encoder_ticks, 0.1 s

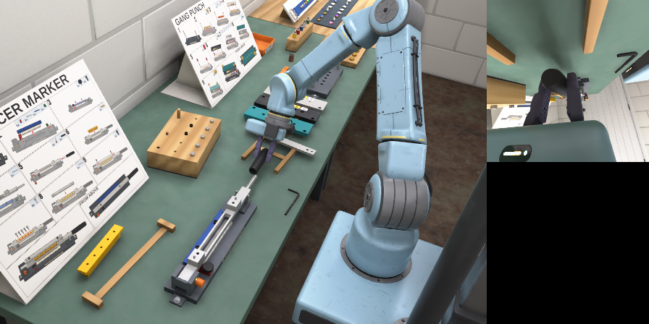R joints 69 41 46 122 -16 49 -129, 407 -145 909, -1 50 -86, -100 -2 0, 24. Torso joints 519. Base. Camera 85 862 1717, 28 -73 -62, -90 -42 9
2831,2519,2567,3437,1870,2602,583,24,519,0,0,2048

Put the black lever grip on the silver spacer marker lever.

2846,2520,2569,3464,1875,2581,581,0,519,0,0,2048
